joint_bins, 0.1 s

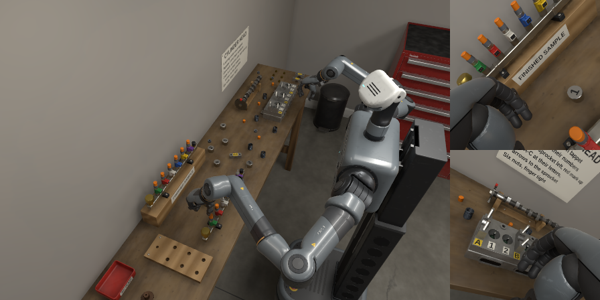R joints -46 55 58 118 -109 72 -169, 339 -524 160, 1 2 -100, 92 -40 0, 36, tips 17 21 123, 26 73 125, 6 73 124, -13 40 66. L joints 28 74 -29 117 63 -68 31, 566 289 121, -11 3 -99, -96 24 12, 40, tips 15 -18 123, 26 -74 124, 6 -75 125, -13 -40 67. Torso joints 664. Base. Camera 211 963 1194, 26 -66 -71, -93 -36 0

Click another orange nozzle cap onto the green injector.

131 133 126 128 127 129 132 106 128 127 128 128 129 128 128 129 128 128 128 128 130 130 131 129 132 125 128 107 129 129 128 128 127 128 128 127 127 128 128 128 128 128 128 128
